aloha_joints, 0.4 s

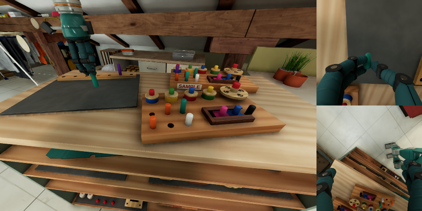R joints 94 89 -50 117 115 -106 -112, 360 -294 335, 0 0 -100, -98 21 0, 126, tips 0 -75 146, 12 74 147, -12 74 147. L joints 44 124 -62 124 -75 54 67, 265 494 119, 0 0 -100, 62 79 0, 6, tips 0 11 146, 12 -11 146, -12 -13 147. Torso joints 472. Base. Head 46 36. Camera 169 63 238, 56 58 -59, 72 -70 0
[0.768, 2.163, -1.089, 2.160, -1.303, 0.939, 1.161, 0.04, 0.000, 0.011, 0.146, 0.012, -0.011, 0.146, -0.012, -0.013, 0.147, 1.636, 1.552, -0.878, 2.042, 2.013, -1.856, -1.956, 1.00, 0.000, -0.075, 0.146, 0.012, 0.074, 0.147, -0.012, 0.074, 0.147, 0.472, 0.000, 0.000, 0.000, 0.800, 0.627]

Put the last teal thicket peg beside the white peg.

[0.794, 1.965, -0.884, 2.336, -1.470, 1.124, 1.600, 0.00, 0.000, 0.004, 0.143, 0.012, -0.007, 0.145, -0.012, -0.006, 0.144, 1.636, 1.552, -0.878, 2.042, 2.013, -1.856, -1.956, 1.00, 0.000, -0.075, 0.146, 0.012, 0.074, 0.147, -0.012, 0.074, 0.147, 0.472, 0.000, 0.000, 0.000, 0.798, 0.626]
